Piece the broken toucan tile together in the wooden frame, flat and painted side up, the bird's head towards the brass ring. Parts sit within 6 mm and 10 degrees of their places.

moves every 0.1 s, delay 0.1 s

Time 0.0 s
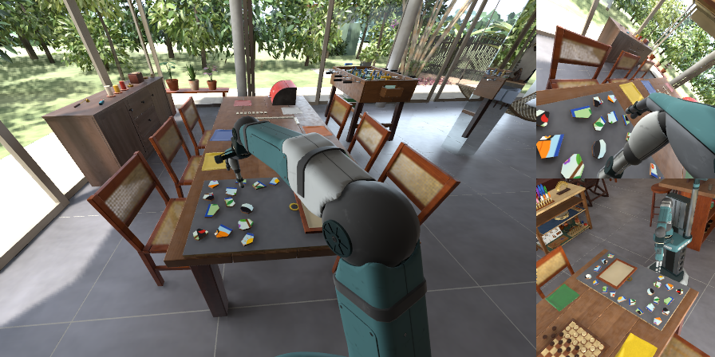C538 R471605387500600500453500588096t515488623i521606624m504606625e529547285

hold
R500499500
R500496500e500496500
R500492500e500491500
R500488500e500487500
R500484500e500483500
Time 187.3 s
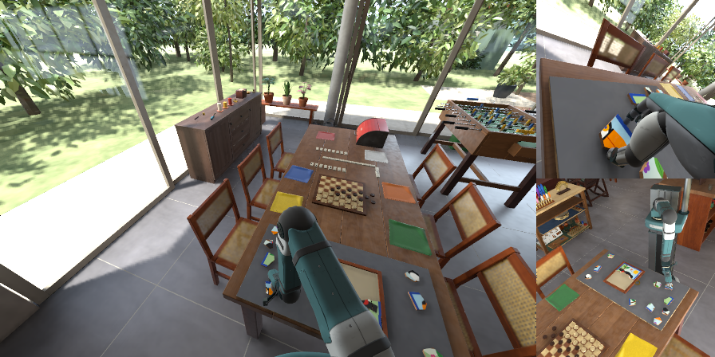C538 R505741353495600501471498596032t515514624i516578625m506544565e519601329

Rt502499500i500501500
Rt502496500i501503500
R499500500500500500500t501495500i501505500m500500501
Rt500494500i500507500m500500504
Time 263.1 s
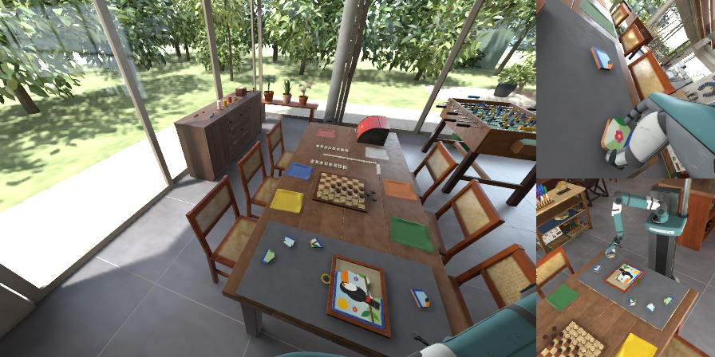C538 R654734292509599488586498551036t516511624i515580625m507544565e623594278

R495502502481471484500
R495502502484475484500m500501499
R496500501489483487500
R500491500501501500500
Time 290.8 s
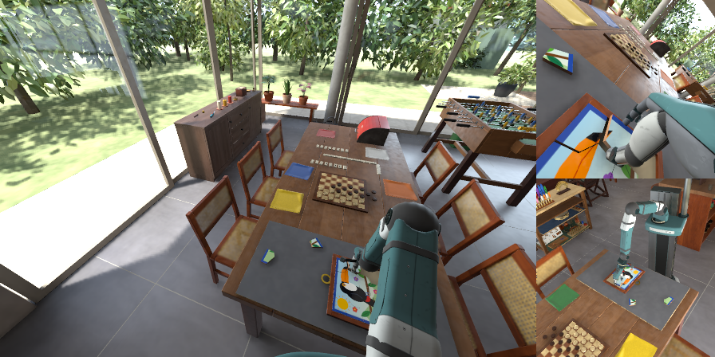C538 R604728373500600497543502590032t516514624i515576626m506545563e583591322

R500504500t500499500i500501500
Rt500497500i500503500
Rt500495500i500505500
Rt499493500i500509500m500499505
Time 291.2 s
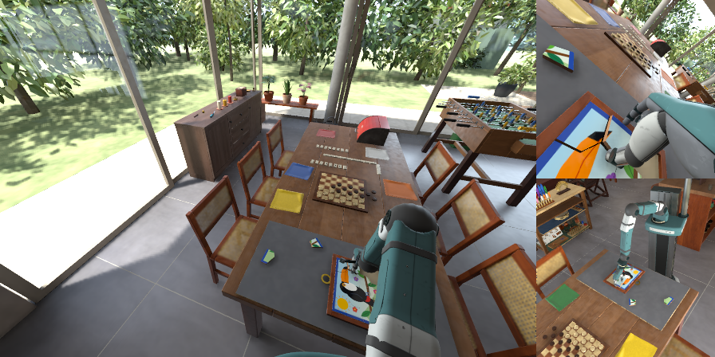C538 R604730373500600497543503590036t516512625i515579626m506545563e583593323

R501500499499500500500t499496500i500507500m500500506
R509499495497502501500t499499500m500500506
R517497491496504502500m500500505
R516497489495504503500m500499505
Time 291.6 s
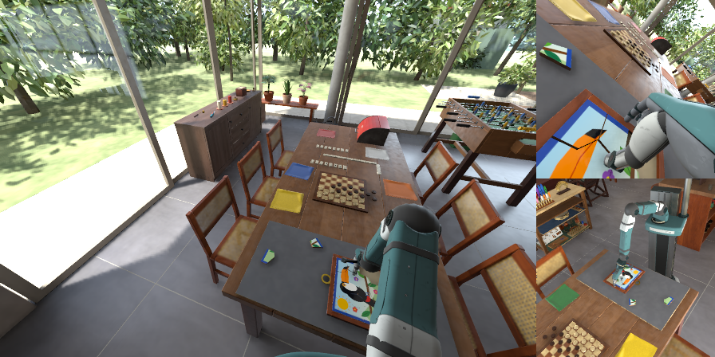C538 R607729372499600495545505589044t515507625i515586626m506545570e584592322

R509498488495503503500
R502498483494502503500i500499500
R497499479494501503500
R497501484495501503500
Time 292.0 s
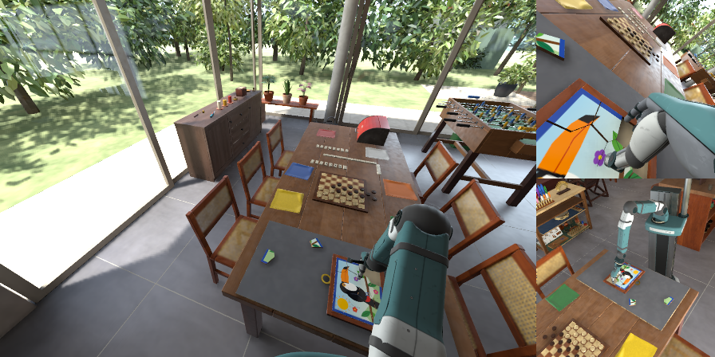C538 R609728365494599487548514587043t515507625i515586626m506544574e587590319

R499504493495500503500
R499504499
R497502501m500500501
R496500500500499500500
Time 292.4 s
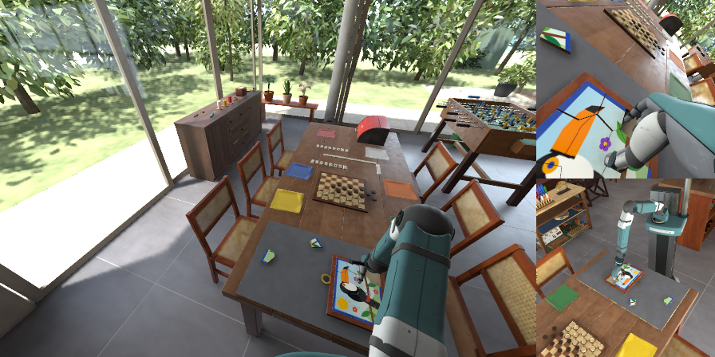C538 R608730362491598482547520586043t515507625i515586626m506544574e587589319

R496500500
hold
hold
hold
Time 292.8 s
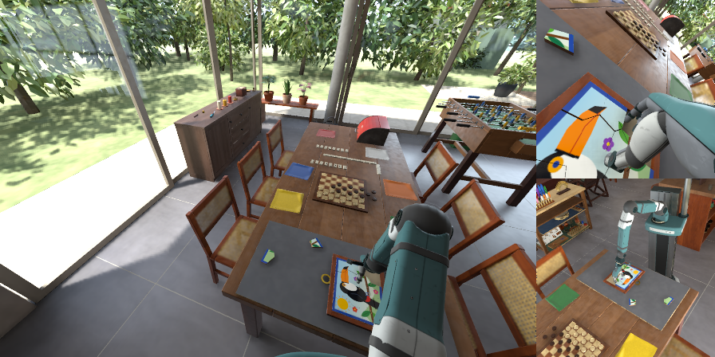C538 R607730362491598482547520586043t515507625i515586626m506544575e586589319

R502491500
R502483501i500501500
R493483509501496499500t500504500i500497500m500500499
R481489519502492498500t501508500i501492500m500500497
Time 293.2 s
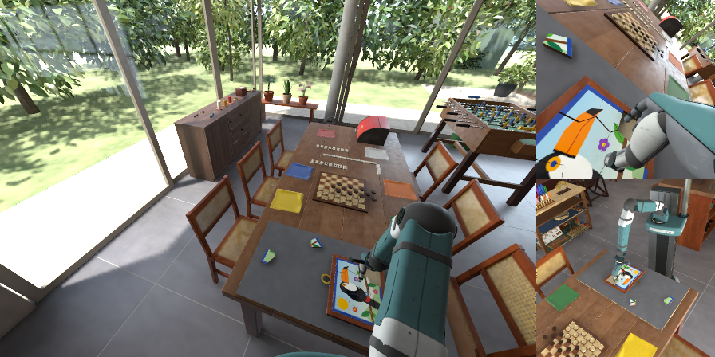C538 R607725363492598482547520586043t515507625i515586626m506544575e586587318

R469495532503487496500t500501500i500499500m500499500
R460498541504483495500t500497500i500503500m500500501
R455499544505481494500
R454500545506482494500
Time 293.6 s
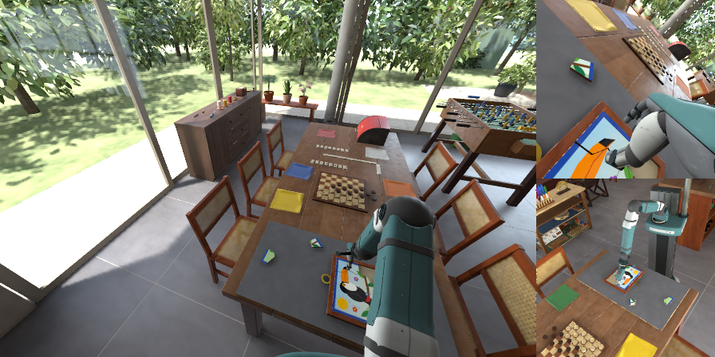C538 R594723377501599486528513595040t515509625i515584626m506543574e577586322

R454500545506483495500
R454500545506484495500
R456500542506485495500
R460501538506486496500
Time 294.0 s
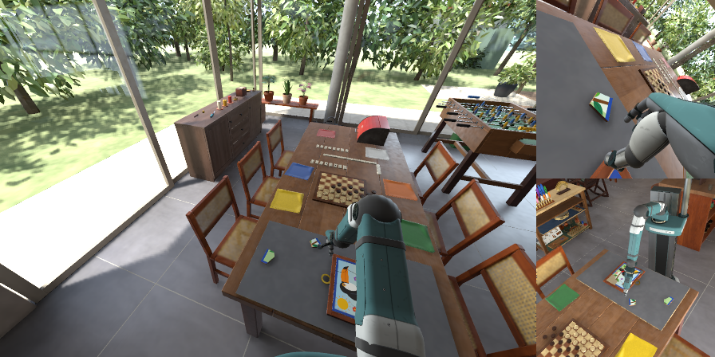C538 R576723396512599495504504600042t515508625i515585626m506544574e565591328

R468504530505490497500
R478506521503493498500
R488504511502496499500
hold
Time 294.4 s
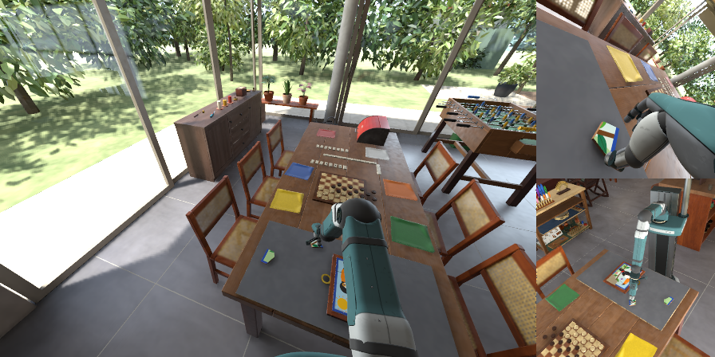C538 R565725408516599503491499600042t515508625i515585626m506544574e557597332

hold
hold
R501509501
R503518501
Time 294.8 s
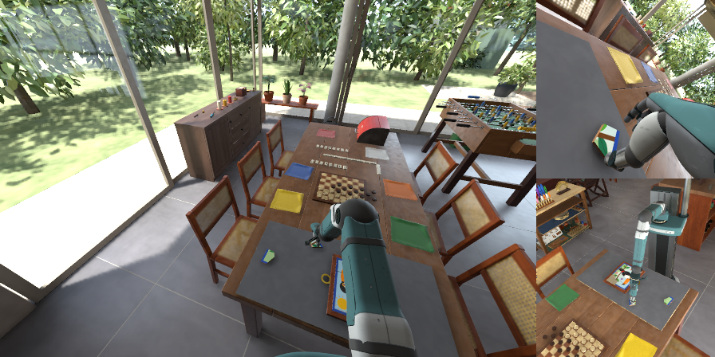C538 R564725408516599503490498600042t515508625i515585626m506544574e557598332

R503520501
R502516500500500500500t500503500i500497500
R501511500t500504500m500500499
R500507499m500499500
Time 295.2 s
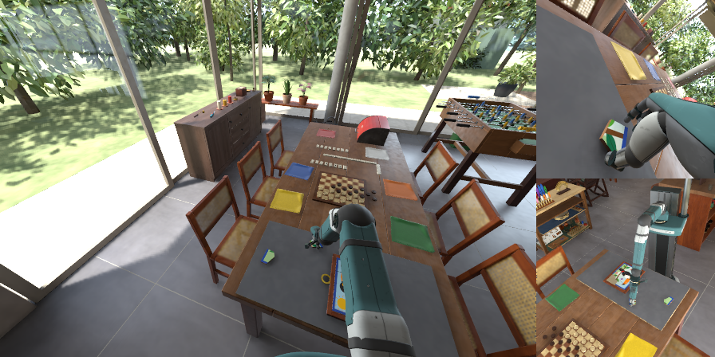C538 R565733408517599503491498600040t515509625i515584626m506544574e557604334

R500503500t500504500i500496500m500499500
Ri500496500
Rt500503500i500496500
Rt500504500i500495500m500501500
Rt500499500i500499500
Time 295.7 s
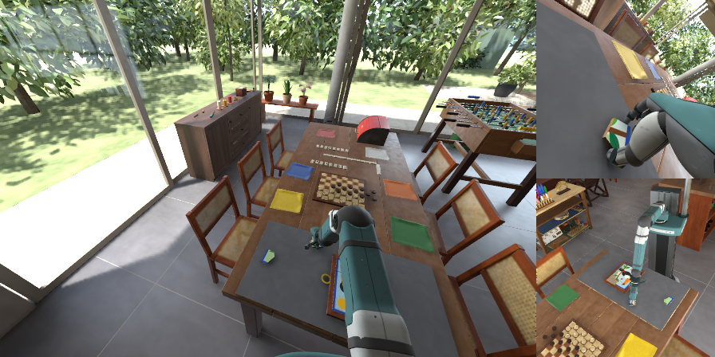C538 R565734408517599503491498600033t515514625i515579626m506543574e557606334

Rt500504499i500496499m500500499
Rt501508499i501492499m500500497
R500500500501499499500t501511499i501490499
R499500499501493495500t500510499m500500497
R498500499502486489500t500512499i501489499m500500497
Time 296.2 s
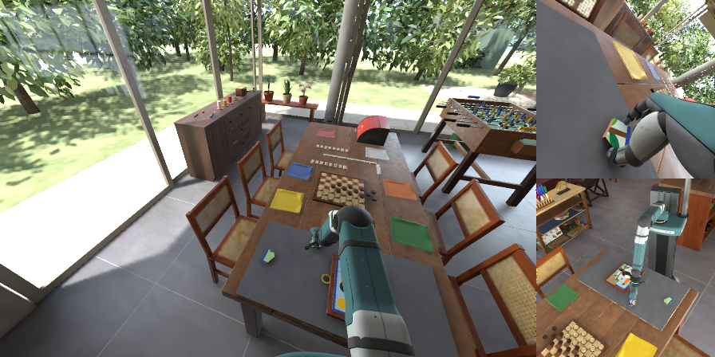C538 R565734408518598504489498599031t516515624i515577626m506544571e557606334

R497501498505479482500i501489498m500500497
R496502497507475477500m500500497
R497502496508477478500t500511499m500500497
R498502497508482482500t500508499i500491499
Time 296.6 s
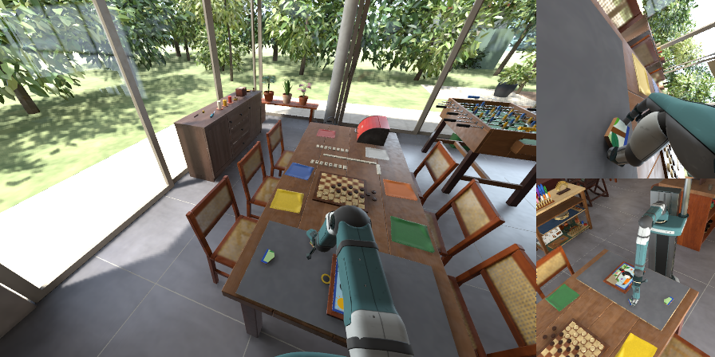C538 R565734408540589520458498591030t516515624i516577625m506544567e556606335

R499502498505490489500t500503500i500497500m500500501
Rt500499500i500501500m500500502
R500500500t500497500i500503500
R500500500500500500500t500495500i500505500
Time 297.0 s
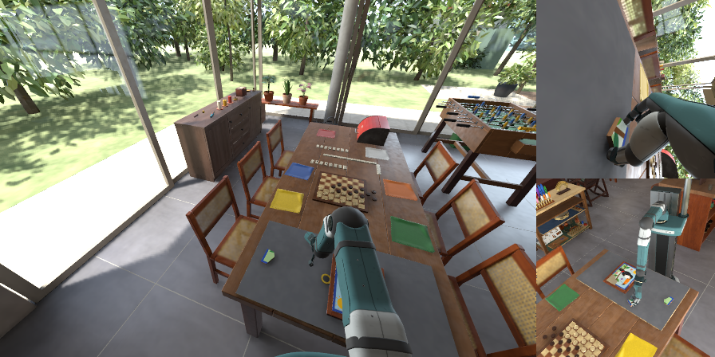C538 R565734408548582531447499585032t515514625i515579625m506544568e555608335

Rt500492500i500507500m500500503
Rt500495500i500505500m500500504
Rt500498500m500500505
R500499500
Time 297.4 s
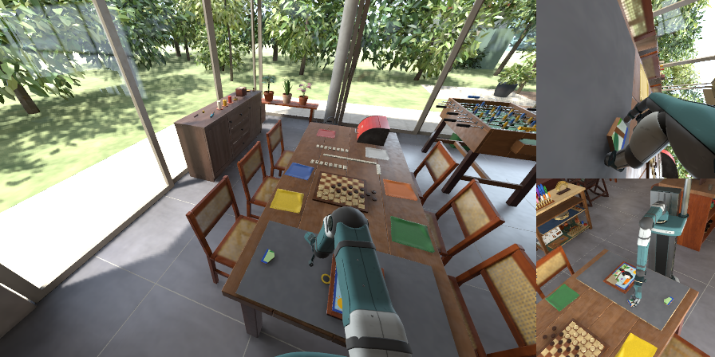C538 R565734408548582531447499585042t515508625i515585625m506544571e555608335

hold
R500497500t500501500i500499500m500500501
R500489500501502502500t500505500i500495500m500500499
R501483500501504505500t500501500i500499500m500500501
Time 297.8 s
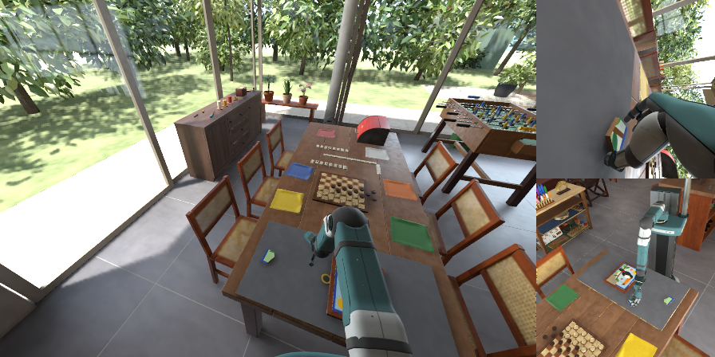C538 R565733408548582531447498585041t515508625i515585625m506544574e554607335

R502486499501510510500i500501500
R503494499502516517500m500500501
R505498499503522523500
R506499499504526528500
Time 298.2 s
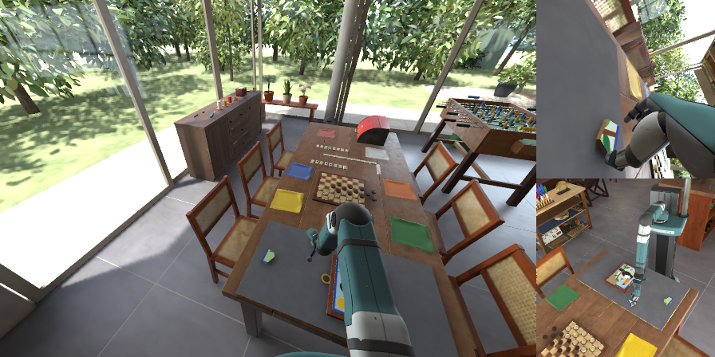C538 R565729407537589526464488593040t515509625i515584625m506544575e555603334

R507499498505528530500
R507499497505528530500
R507498496505527530500
R506498496505527530500
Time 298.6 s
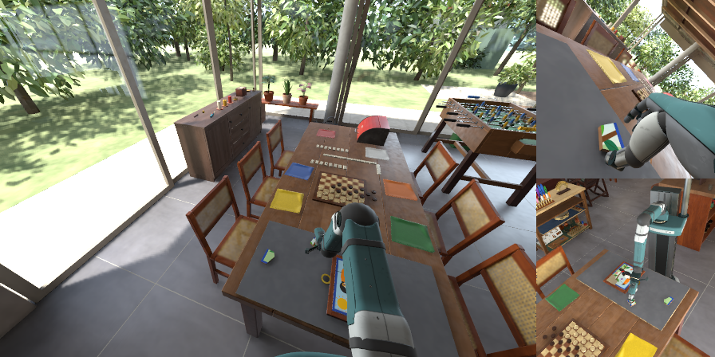C538 R567729406505597523512476596040t515509625i515584625m506544575e559603333

R506497495506527530500
R507496495506527530500
R506495495506525529500
R505496496506523526500
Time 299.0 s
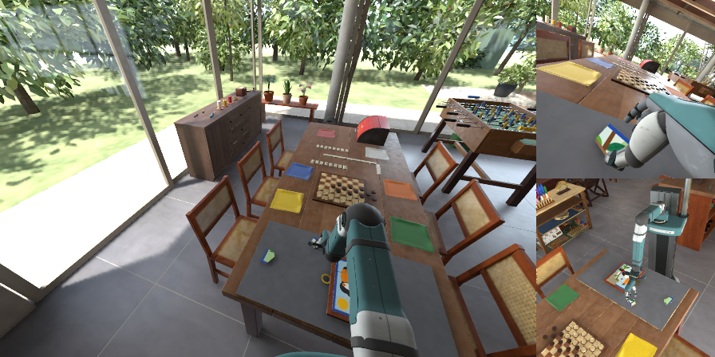C538 R568727405475590535557484581040t515509625i515584625m506544575e562602333

R504498496504518520500
R503499497503512514500
R502499499502506507500
hold
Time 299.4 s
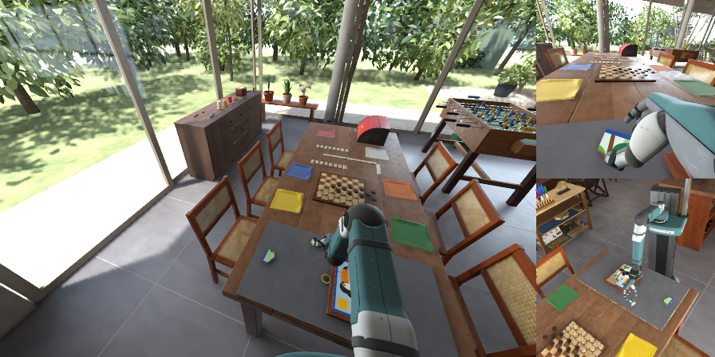C538 R568725404462579548576498565040t515509625i515584625m506544575e563602333

hold
R496509505503502503500
R493518510506503505500
R494520509505502504500
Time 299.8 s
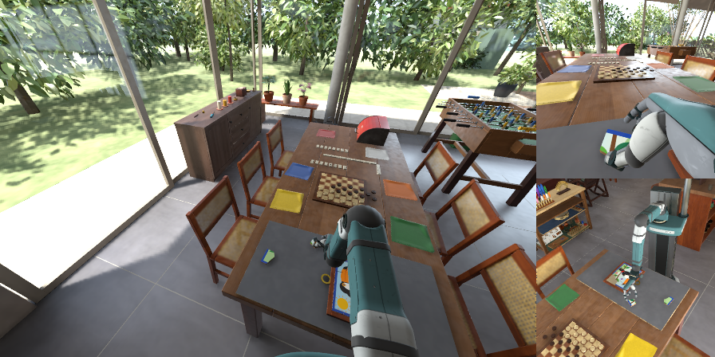C538 R567728406460576551578499563040t515509625i515584625m506544575e563604333

R498516504t500503500i500497500
R500511500t500504500i500496500m500500499
R500507499i500496500m500500499
Rt500504500i500495500m499500500
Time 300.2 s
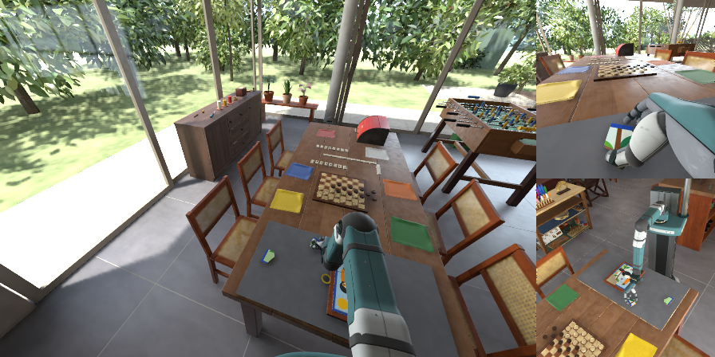C538 R566734407459574554579499562036t515512625i515581625m506544574e562613335

Ri500495500m500500501
R501500500t500504500i500495500
Rt500504500i500495500
Rt499502500i500498500
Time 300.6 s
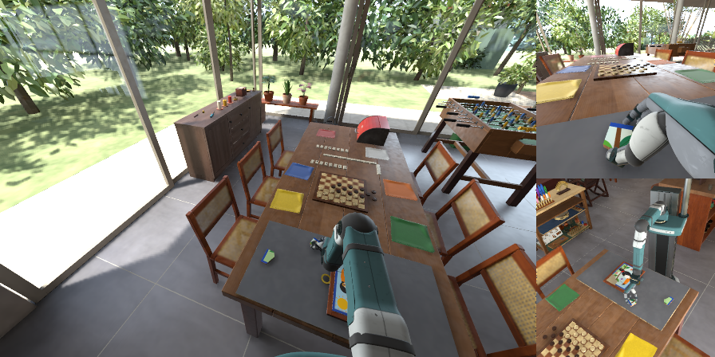C538 R566734407459574554579499562031t516514625i515577626m506543575e562614335

Rt500506499i501494499m500500498
Rt500510498i501491498m500500497
R500500500499499499500t500511498i501490498m500500497
R500499502494495495500t500512499i501489499m500500497
R499498503489490489500m500500497
R498497504484483484500m500500497
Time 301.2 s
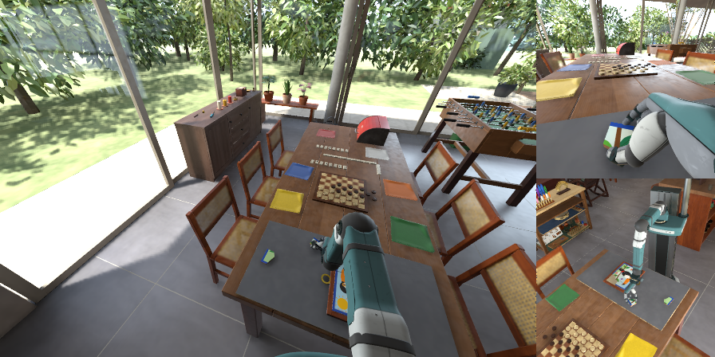C538 R566734407460577550577498564030t516515624i515575625m506544571e562613335

R498497504482478480500i501489498m500500497
R498498504483474478500
R497498504486473478500t499510499m500500497
R496499503490472479500
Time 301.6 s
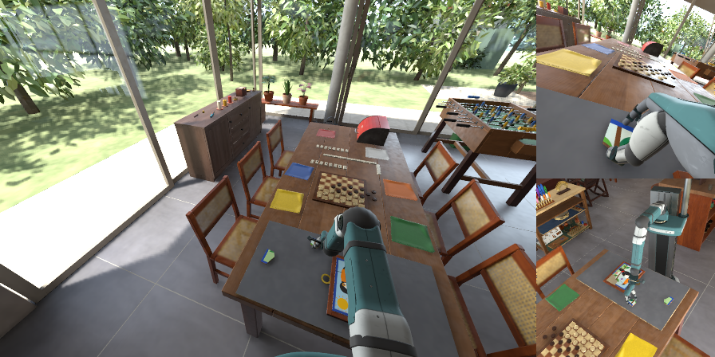C538 R566734408474594520554498584029t517516625i515576625m506544567e561607334

R496499502493471479500m500500497
R496500501495471478500
R496500500497470478500
R496500500500470478500t499511498m500501499
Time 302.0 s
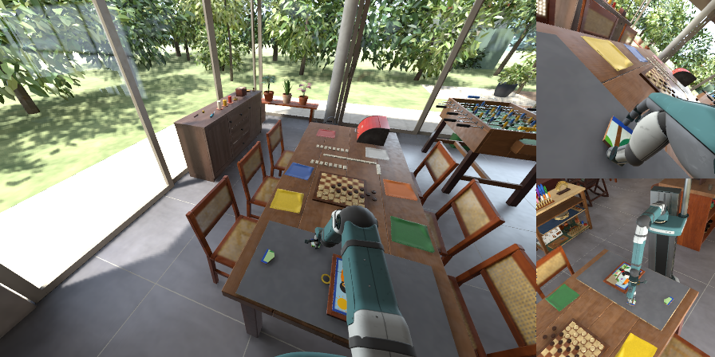C538 R566734408500600502514498599029t516515625i515575625m506544564e559606334

R496501499502472478500
R497501498503476480500
R497500498503484486500
R500490500500504504500
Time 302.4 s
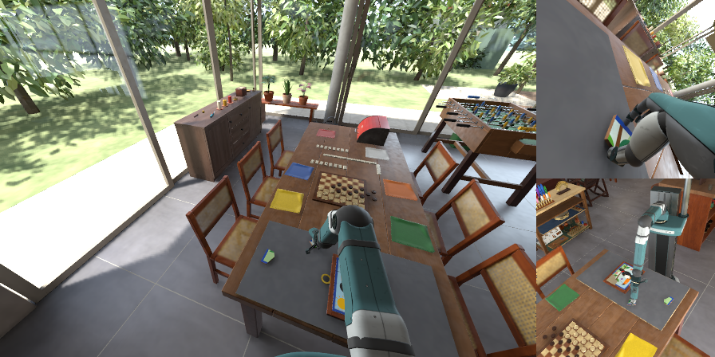C538 R565734408529595510474498596030t516516624i515576625m506545563e557606334

R504480501496523519500
R512474496496522517500
R519473488498513508500
R529482478499509503500
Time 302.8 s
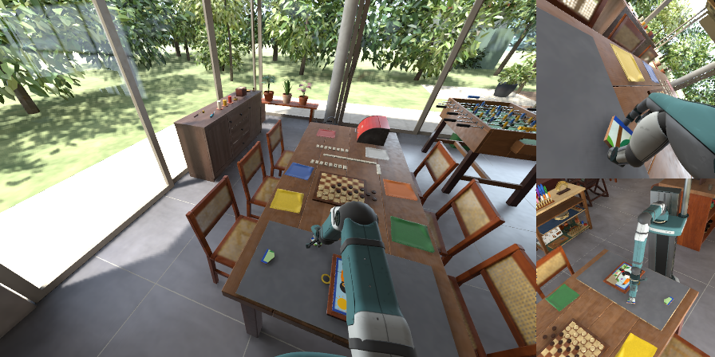C538 R567727407517598503491498600030t515516624i515576625m506545563e558599332

R538492471499510502500
R543499468499511502500
R544500468499511502500
R545500467499512502500
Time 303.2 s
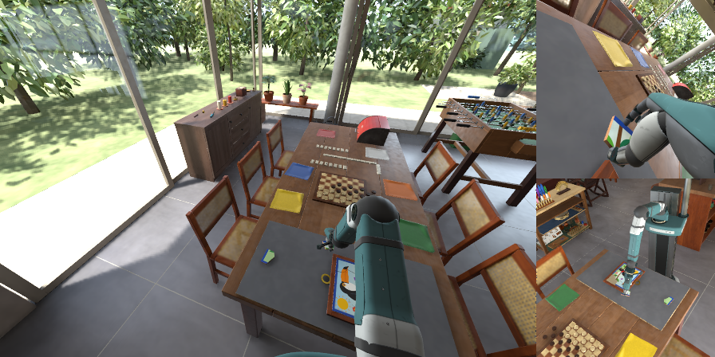C538 R581723396514599500506499600030t515516624i515576625m506545563e566592328

R545500466499512502500
R546500466499512502500
R545500467499513502500
R542500468499512502500
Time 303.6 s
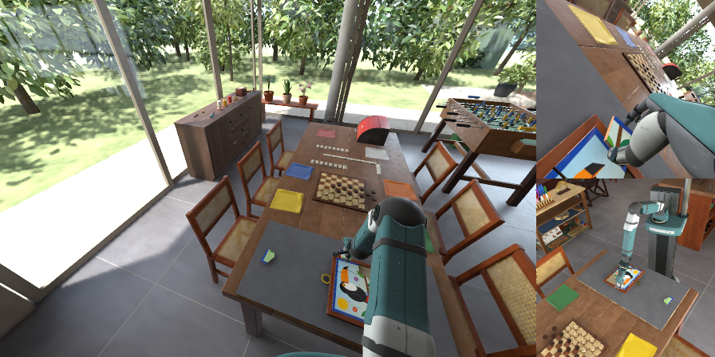C538 R599723382511599497524501597030t515516624i515576625m506545563e577589323

R539500471499511501500
R531505477499509501500
R522510484500506501500
R512508491500503500500
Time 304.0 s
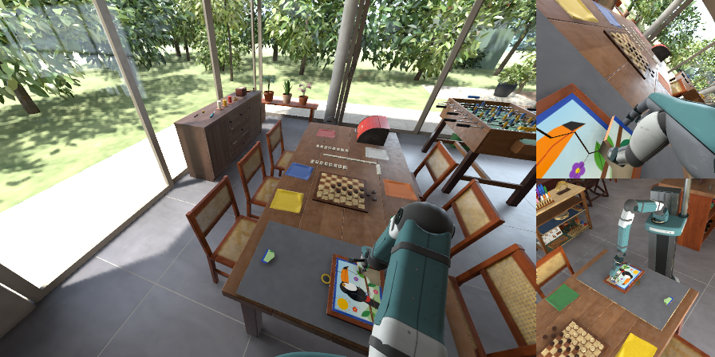C538 R614723371507600494539503592030t515516624i515576625m506545563e586588319

hold
Rt502511499
hold
R501501500
